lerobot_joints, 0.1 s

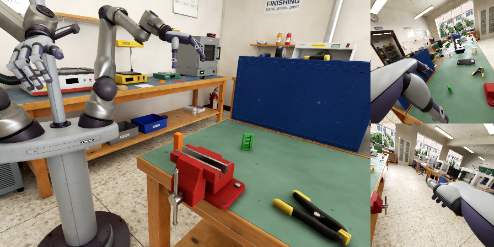R joints -47 15 131 -90 56 143, 465 -23 283, 41 18 -89, 82 -50 27, 0, tips 71 105 88, 27 98 126, 6 103 133, -16 97 127. L joints 18 -25 136 -91 21 103, 366 460 337, 46 2 -89, -59 -74 -32, 106, tips 17 12 136, 28 -115 137, 5 -106 138, -17 -111 135. Camera 1043 -63 376, -75 57 -35, 60 80 4
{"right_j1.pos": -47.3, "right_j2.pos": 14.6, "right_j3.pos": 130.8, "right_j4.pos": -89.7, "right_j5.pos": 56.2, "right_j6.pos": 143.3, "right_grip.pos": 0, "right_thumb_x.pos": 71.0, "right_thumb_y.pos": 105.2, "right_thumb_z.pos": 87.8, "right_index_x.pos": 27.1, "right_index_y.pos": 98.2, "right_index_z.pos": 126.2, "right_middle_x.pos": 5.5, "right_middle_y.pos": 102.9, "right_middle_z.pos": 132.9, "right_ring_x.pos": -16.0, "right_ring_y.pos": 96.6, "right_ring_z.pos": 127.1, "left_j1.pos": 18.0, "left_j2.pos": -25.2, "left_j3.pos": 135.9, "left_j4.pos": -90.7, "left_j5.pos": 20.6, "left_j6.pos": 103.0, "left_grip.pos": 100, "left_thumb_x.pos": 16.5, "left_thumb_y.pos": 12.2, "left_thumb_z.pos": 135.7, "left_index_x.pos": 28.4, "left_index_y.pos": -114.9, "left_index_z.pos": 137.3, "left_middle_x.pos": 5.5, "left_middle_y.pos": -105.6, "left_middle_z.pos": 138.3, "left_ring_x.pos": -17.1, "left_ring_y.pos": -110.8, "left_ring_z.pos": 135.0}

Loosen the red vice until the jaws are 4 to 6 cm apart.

{"right_j1.pos": -47.3, "right_j2.pos": 14.6, "right_j3.pos": 130.8, "right_j4.pos": -89.7, "right_j5.pos": 56.2, "right_j6.pos": 143.3, "right_grip.pos": 0, "right_thumb_x.pos": 71.0, "right_thumb_y.pos": 105.1, "right_thumb_z.pos": 87.8, "right_index_x.pos": 27.5, "right_index_y.pos": 98.0, "right_index_z.pos": 126.2, "right_middle_x.pos": 5.5, "right_middle_y.pos": 102.8, "right_middle_z.pos": 132.9, "right_ring_x.pos": -15.7, "right_ring_y.pos": 96.4, "right_ring_z.pos": 127.1, "left_j1.pos": 18.0, "left_j2.pos": -25.2, "left_j3.pos": 135.9, "left_j4.pos": -90.7, "left_j5.pos": 20.6, "left_j6.pos": 103.0, "left_grip.pos": 73, "left_thumb_x.pos": 16.5, "left_thumb_y.pos": 12.1, "left_thumb_z.pos": 135.8, "left_index_x.pos": 28.4, "left_index_y.pos": -114.9, "left_index_z.pos": 137.3, "left_middle_x.pos": 5.5, "left_middle_y.pos": -41.9, "left_middle_z.pos": 106.6, "left_ring_x.pos": -11.5, "left_ring_y.pos": -39.3, "left_ring_z.pos": 104.1}
